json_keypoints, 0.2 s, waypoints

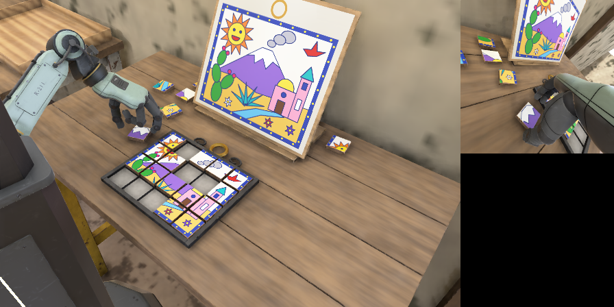R 159 -402 44, 0 0 -100, -71 -70 0, 76, tips 19 9 149, 31 104 150, 9 104 150, -13 48 80. Base. Camera -623 -89 674, 57 -47 -68, -64 -77 0
{"arm": {"points": [158.2, -401.6, 163.6, 192.6, -368.2, 43.7, 124.6, -435.4, 43.5], "thumb": [19.5, 9.0, 148.7], "index": [30.5, 103.5, 150.0], "middle": [8.6, 103.8, 150.1], "ring": [-13.4, 48.3, 79.8]}, "base": [0.0, 0.0, 0.000]}

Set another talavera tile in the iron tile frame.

{"arm": {"points": [160.6, -406.0, 163.6, 201.4, -380.8, 43.6, 119.4, -431.1, 43.6], "thumb": [19.6, 9.2, 148.7], "index": [30.5, 103.7, 150.0], "middle": [8.6, 104.0, 150.1], "ring": [-13.3, 48.3, 79.9]}, "base": [-0.2, 0.0, 0.000]}
